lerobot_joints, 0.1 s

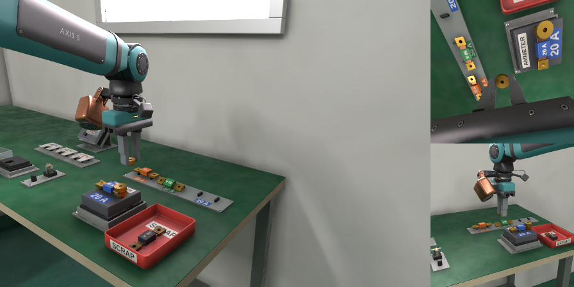R joints 2 9 95 0 75 -73, 746 -19 103, 1 0 -100, -95 32 -1, 23. Camera 163 -385 359, 92 24 -31, 27 -96 4
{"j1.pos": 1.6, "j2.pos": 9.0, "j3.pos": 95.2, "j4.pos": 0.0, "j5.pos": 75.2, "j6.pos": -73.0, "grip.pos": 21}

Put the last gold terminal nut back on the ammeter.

{"j1.pos": 1.1, "j2.pos": 6.5, "j3.pos": 97.9, "j4.pos": 0.2, "j5.pos": 75.1, "j6.pos": -102.5, "grip.pos": 0}
